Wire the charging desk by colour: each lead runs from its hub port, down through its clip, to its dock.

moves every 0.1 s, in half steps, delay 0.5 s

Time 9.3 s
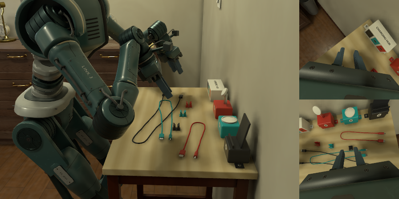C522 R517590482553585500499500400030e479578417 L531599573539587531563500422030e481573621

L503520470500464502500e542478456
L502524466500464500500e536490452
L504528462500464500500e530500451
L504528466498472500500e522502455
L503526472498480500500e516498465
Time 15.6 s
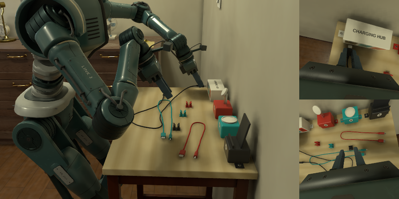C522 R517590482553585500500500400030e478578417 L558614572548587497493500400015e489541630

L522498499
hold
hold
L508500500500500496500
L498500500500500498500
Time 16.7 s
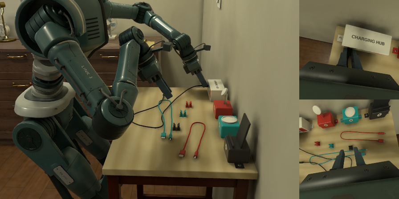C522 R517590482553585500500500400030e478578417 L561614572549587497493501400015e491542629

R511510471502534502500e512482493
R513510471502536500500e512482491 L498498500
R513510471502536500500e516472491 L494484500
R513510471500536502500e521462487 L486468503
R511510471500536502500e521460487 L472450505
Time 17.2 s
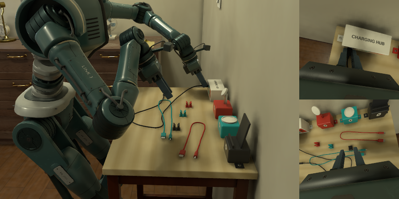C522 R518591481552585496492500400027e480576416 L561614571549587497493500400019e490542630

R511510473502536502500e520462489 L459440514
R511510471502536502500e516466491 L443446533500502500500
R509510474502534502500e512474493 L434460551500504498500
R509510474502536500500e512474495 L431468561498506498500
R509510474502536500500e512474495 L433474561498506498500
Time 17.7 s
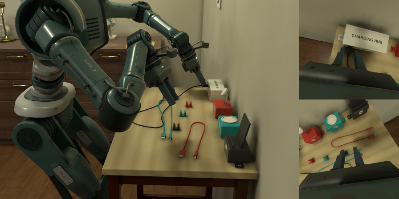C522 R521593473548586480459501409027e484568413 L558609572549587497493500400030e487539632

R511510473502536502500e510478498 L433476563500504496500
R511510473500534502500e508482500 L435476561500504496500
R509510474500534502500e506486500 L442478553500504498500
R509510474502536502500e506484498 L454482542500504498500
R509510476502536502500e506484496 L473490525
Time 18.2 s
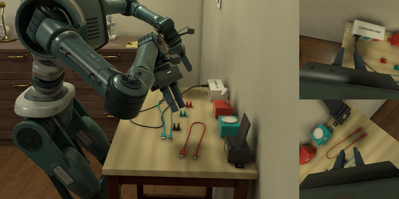C522 R524596465537587467430503429027e488560411 L541597584550586494489500401030e465533646

R509510476502536500500e506480496 L487496515
R509512476502534500500e506480498
R509510476502534502500e506480498
R509512476502536502500e506482498 L500500500
R511514473500536502500e506480498
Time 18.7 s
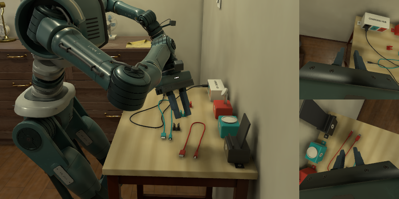C522 R526599458523588458410502456027e490555411 L526591598553585492486500401030e440530650

R511516473500534502500e504482498
R511520471502534500500e502484496
R513524469502534500500
R513526469502534502500
R513528473502530500500
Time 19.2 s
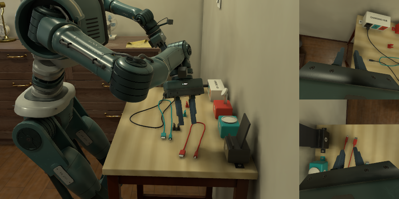C522 R529602451506589454401502490027e491550410 L525591599552585492486500401030e439530650

R511524477500522500500
R505514488500510500500
hold
hold
hold
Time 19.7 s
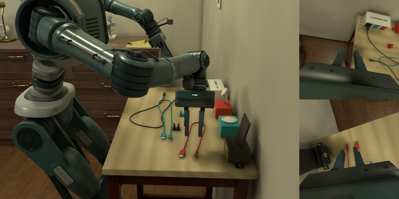C522 R532609443490590457403500522027e491550410 L525590599552585492486500401030e439530650

R502514500
R502528498
R500534496
R500534498
R500528500
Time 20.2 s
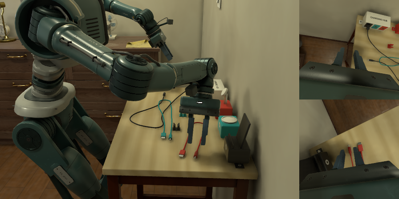C522 R533611441487590458404500529027e491551410 L525590599553585492486500401030e439530650

R500520500
hold
R500508500
hold
hold
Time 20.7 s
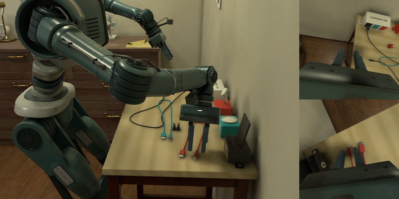C522 R533619440487590457404500529027e491554411 L525590599553585492486500401030e439530650

R500504500500500500473
R500502500
hold
hold
R500500498
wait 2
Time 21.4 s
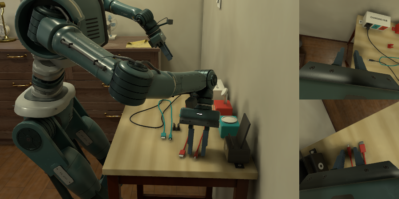C522 R534620440487589457404500529023e491554411 L525591599553585492486500401030e439530650

hold
R502478508500490500500
R503456516500480500500
R505452526498472500500
R507462534498468502500
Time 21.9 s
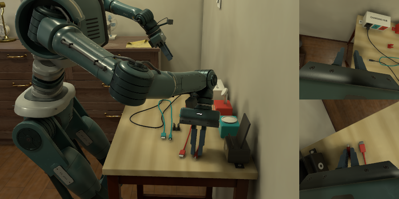C522 R534620440487589457404500529010e491554411 L525590599552585492486500401030e439530650

R510476542498464502500
R510488544500464500500
R510496546500466500500
R510498546500466500500
R510498548500464500500
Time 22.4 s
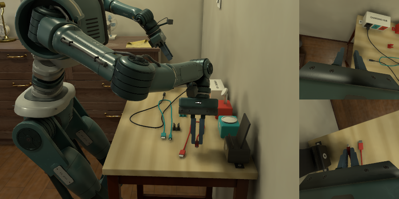C522 R535611446496589455400500510010e493550412 L525590599553585492486500401030e439530650

R510498548502464500500
R510498546502466500500
R510498548500466500500
R510500548500466500500
R510500548500464500500e515490523
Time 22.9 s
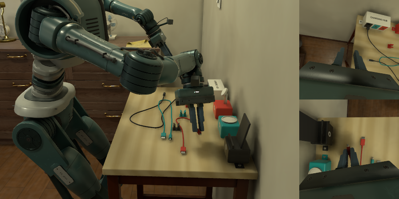C522 R537609458511589455403500475010e497550418 L525590599552585492486500401030e439530650

R510498548500464500500
R510498548500466500500
R508500550502466500500
R508498550502464500500
R508498548500464500500
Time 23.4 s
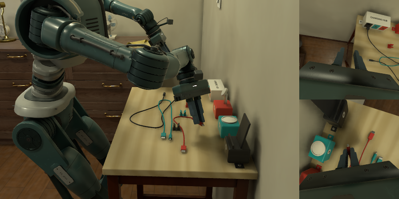C522 R540609470524589461415500448010e500549422 L525590599552585492486500401030e439530650

R508498548500466500500
R508500550500466500500
R508500550500464500500
R508504552500464500500
R510508554500466500500
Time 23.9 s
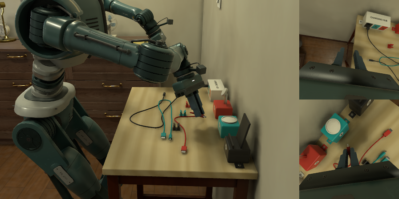C522 R543608484536589472437500422010e503547428 L525590599552585492486500401030e439530650

R510516556500466500500
R510520556500466500500
R510522548502472500500
R508520538502480500500e505502522
R505512520500488500500
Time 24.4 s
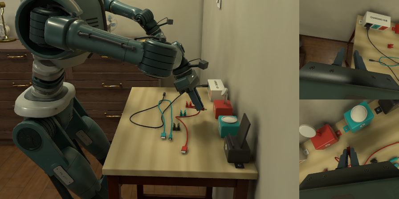C522 R546609499544589486470500405010e506546435 L525590599552585492486500401030e439530650

hold
hold
hold
hold
R500500500
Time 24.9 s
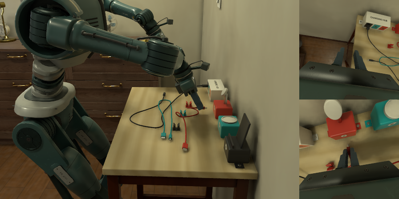C522 R548614511546589496492500400010e508548442 L525591599552585492486500401030e439530650

hold
hold
hold
R516500501
R532500503500502502500
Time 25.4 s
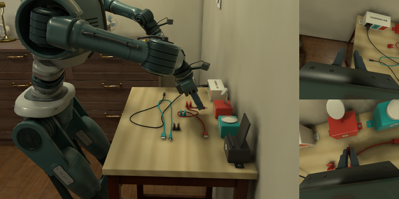C522 R548614511546589497493500400010e508548442 L525590599553585492486500401030e439530650

R530498501
R524498499
R522498499500500498500
R522500499500500496500
R526498499
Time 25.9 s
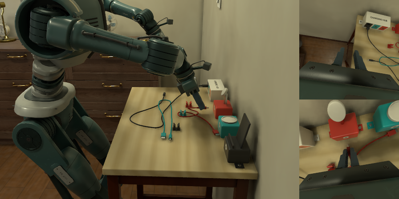C522 R551614511545589496492500400010e508548443 L525590599553585492486500401030e439530650

R530498499
R526498497502500494500
hold
hold
R508498500500500496500
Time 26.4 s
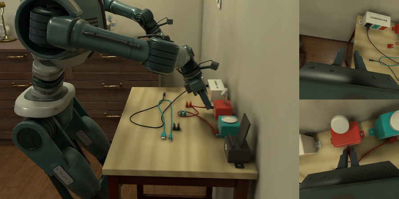C522 R556614511545589496492499400010e508547444 L524590599553585492486500401030e439530650

R496500500500500498500
R494500500
hold
hold
R496500500500500502517 L508504464500510500485
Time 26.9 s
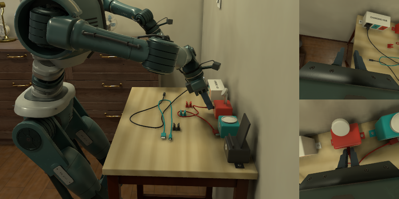C522 R557614510545589496492500400010e508547444 L524590599553585492486500401030e439530650

L519510425502518502500
L524512407502522502500
R498498500 L526514403500524502500
R492484500 L524514399500524502500
R486466499 L522512399502524502500e603506465
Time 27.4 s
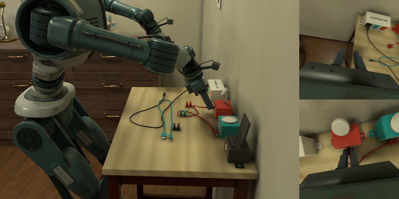C522 R557614511545589496492500400013e508548444 L525591596552585491483500401028e442530650

R473448489 L524512401502526500500e600506454
R461438474 L526512403500524500500e592510448
R459454444500500498500 L524512401500524502500e586508446
R460474418500498498500 L524512399500524502500
R462488404 L524512401500524500500
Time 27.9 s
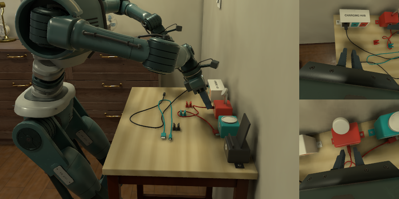C522 R555610510545589496492500400027e508546443 L532595569547586481461501408015e470534644

R464490404500498498500 L524512401500524500500
R464492404500498498500e444482406 L522514403500524502500e563504427
R464492404500498498500 L522514403502524502500
R464490404 L524512403502524500500
R464490404500498500500 L524512403500524500500
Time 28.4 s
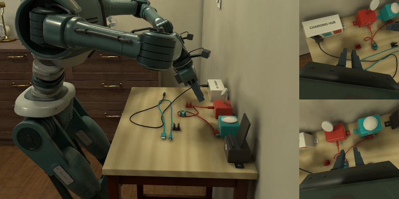C522 R544599494546589497493500400027e503540423 L539598541541587471441501419015e494536627

R464490404500498498500 L524514405500524500500
R464490406500498498500 L522516407500524502500
R462490406 L520526415500524502500
R464490404500498498500 L517534425500522500500e515518427
R464490404 L512534445500518500500e508516446
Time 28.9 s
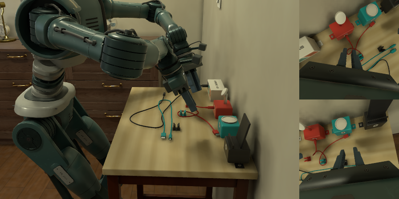C522 R533596467549587498495501400027e483536398 L546602514532588464424501435015e509539605

R464490404500498498500 L508526466500512500500
R464490404 L505516486
R464490404500498498500 L502506496
R466490409
R468490419500498498500e406496510
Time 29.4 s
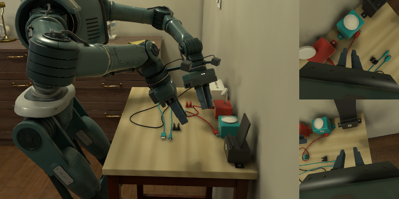C522 R523593440551586499497501400027e451533382 L551610492522588459412500453015e514544584

R480494445e440502509
R491498472e472502503
R495500486498500500500e488498501
R495500488e488498501
R495498488e488500503
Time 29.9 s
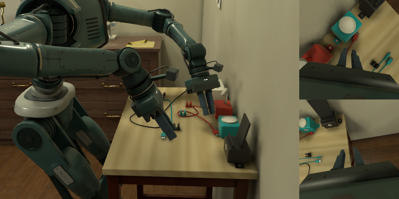C522 R513590415552585500499501400027e419530382 L551612490521588458411500455015e514545581

R495498488
hold
R500500498
hold
hold
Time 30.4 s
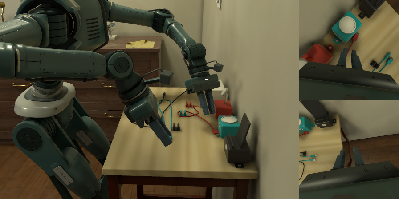C522 R511590410553585500499500400027e414530383 L551612490521588458411500455015e514545582

L500514504
L502528506500498500500
L502536506500496500500
L500536502
L500530500
L500520500
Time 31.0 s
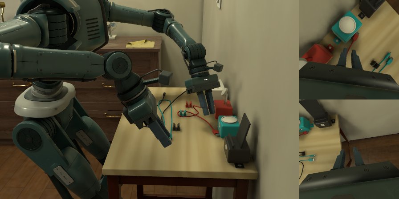C522 R511590409553585499499500400027e413530383 L551613490521588458411500455015e514546582

L500510502
hold
hold
L500504502500500500485
L500502502
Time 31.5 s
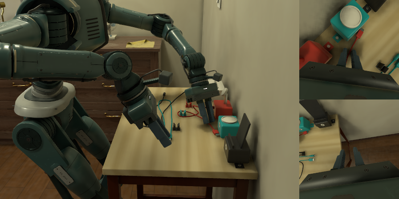C522 R511590409553585499499500400027e413530383 L552621491522588459412500453015e513550581

hold
L496502498
hold
hold
hold
hold
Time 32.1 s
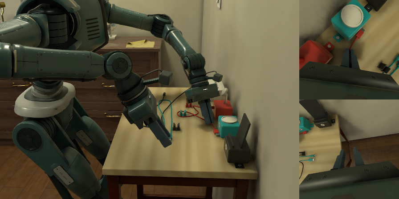C522 R511590409553585499499500400027e413530383 L552621492522588458412500453003e513550581

L484484499
L468468497500506502500
L454474498500516500500
L442494499500522500500
L454514500500516500500
L470526499500508500500
L486520499
L496508500
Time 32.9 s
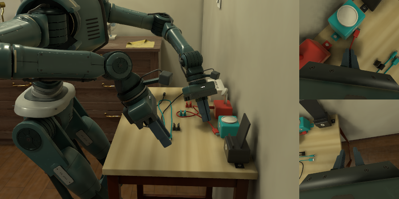C522 R511590409553585499499500400027e413530383 L547617491520588458410500456003e514548584

hold
hold
hold
hold
hold
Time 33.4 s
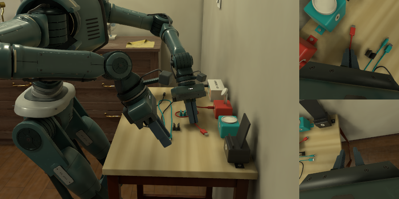C522 R511590409553585499499500400027e413530383 L538620491516588456406500465003e513550585

L502498500
hold
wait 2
L500500500500500500527
hold
hold
